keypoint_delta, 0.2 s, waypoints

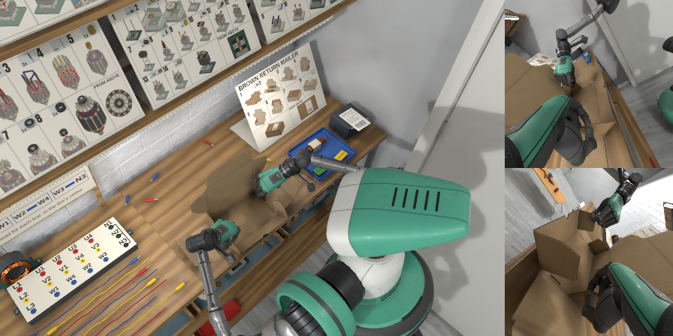R 54 1369 940, -35 91 21, -77 -15 -62, 0, tips 17 38 106, 19 51 108, 7 45 63, -10 42 56, -22 41 51. L -52 1347 723, 8 99 12, -59 14 -80, 0, tips 18 -36 105, 19 -51 106, 7 -44 69, -10 -40 62, -21 -39 56. Base. Camera 1410, 1 79 61, 100 -1 0

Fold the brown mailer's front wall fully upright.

R500502501504501502497499496t507518488i504482486m500500500r500500500l500500500 L489502515504501496504501496t502483490i503514491m500500498r500500497l500499499 B500500500
